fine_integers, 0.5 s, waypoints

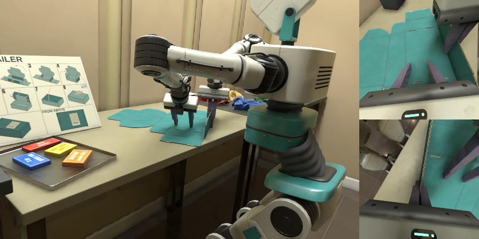R 341 12 15, 1 1 -100, 88 48 1, 2. L 414 106 20, 31 -58 -75, -88 -47 0, 55. Base. Camera -286 968 334, 62 -74 -26, -75 -66 8
34091,1182,1497,16047,26948,140,237,41382,10591,1982,22673,-13611,8524,5547,0,0,0

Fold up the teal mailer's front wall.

33098,1310,1348,17656,26041,52,25,42794,13030,4706,21361,-14568,8481,1805,-12,-6,0
